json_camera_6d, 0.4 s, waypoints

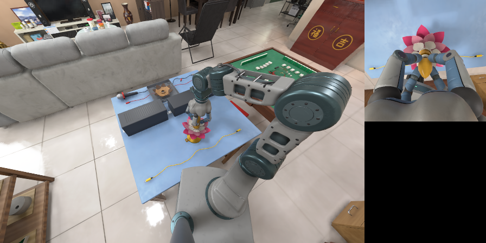R 82 -10 663, 0 56 83, 91 35 -23, 29, tips 0 -23 157, 24 0 157, 0 24 157, -25 0 156. Base. Head 8 56. Camera 746, 0 -56 -83
{"arm": {"position": [0.082, -0.010, 0.663], "rotation": [0.416, -0.755, 0.506, 0.909, 0.347, -0.229], "gripper": 0.029, "thumb": [0.000, -0.023, 0.157], "index": [0.024, 0.000, 0.157], "middle": [0.000, 0.024, 0.157], "ring": [-0.025, 0.000, 0.156]}, "base": [0.000, 0.000, 0.000], "head": [0.138, 0.977]}

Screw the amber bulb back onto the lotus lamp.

{"arm": {"position": [0.083, -0.008, 0.664], "rotation": [0.445, -0.741, 0.503, 0.896, 0.369, -0.248], "gripper": 0.015, "thumb": [0.000, -0.022, 0.157], "index": [0.022, 0.000, 0.157], "middle": [0.000, 0.023, 0.156], "ring": [-0.024, 0.000, 0.156]}, "base": [0.000, 0.000, 0.000], "head": [0.136, 0.975]}
